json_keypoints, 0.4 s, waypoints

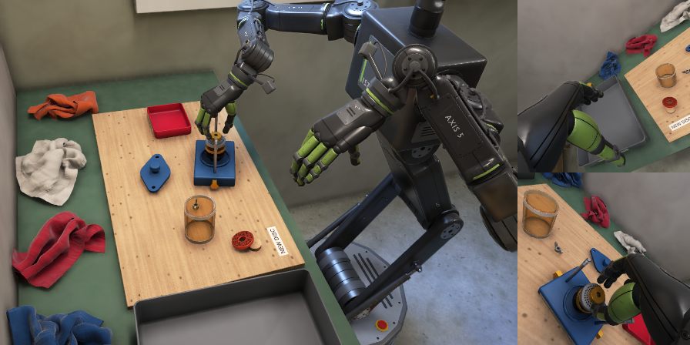R 472 -118 142, 4 1 -100, 99 14 4, 35, tips 15 21 125, 24 71 126, 6 71 125, -10 40 66, -21 39 60. L 401 303 372, 0 0 -100, -100 0 0, 96, tips 15 12 123, 21 -106 124, 4 -106 125, -13 -107 122, -28 -104 102. Base. Camera 778 849 926, -31 -67 -67, -94 34 9
{"right": {"points": [467.7, -118.7, 262.4, 444.9, -121.6, 141.5, 499.0, -113.6, 143.5], "thumb": [15.0, 21.0, 124.5], "index": [23.6, 70.9, 125.7], "middle": [6.4, 70.6, 125.5], "ring": [-10.1, 40.5, 66.1], "little": [-21.5, 38.9, 59.6]}, "left": {"points": [400.7, 303.0, 491.5, 342.5, 303.0, 371.6, 458.5, 303.0, 371.5], "thumb": [15.1, 12.0, 123.1], "index": [21.1, -105.7, 124.2], "middle": [4.0, -106.2, 125.3], "ring": [-12.5, -106.9, 121.5], "little": [-28.1, -104.4, 102.2]}, "base": [0.0, 0.0, 0.000]}

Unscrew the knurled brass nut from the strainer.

{"right": {"points": [467.6, -119.4, 253.2, 446.4, -122.0, 132.3, 497.7, -114.6, 134.3], "thumb": [15.0, 23.6, 124.5], "index": [23.5, 70.0, 125.6], "middle": [6.0, 70.5, 125.4], "ring": [-10.1, 39.5, 66.1], "little": [-20.5, 38.9, 59.6]}, "left": {"points": [400.8, 302.7, 491.5, 342.6, 303.0, 371.6, 458.6, 302.9, 371.4]}, "base": [0.1, 0.0, 0.000]}
